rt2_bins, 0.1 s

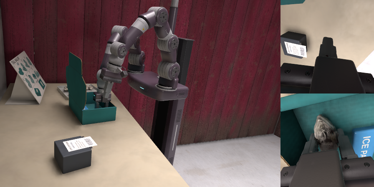R 399 37 26, 1 0 -100, 100 0 1, 45. L 465 246 210, 21 -1 -98, -98 1 -21, 0. Base. Camera 859 1165 551, -51 -80 -30, -86 50 11

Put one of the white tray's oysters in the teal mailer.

0 128 128 128 128 128 128 105 128 128 128 128 128 128 255 128 128 128
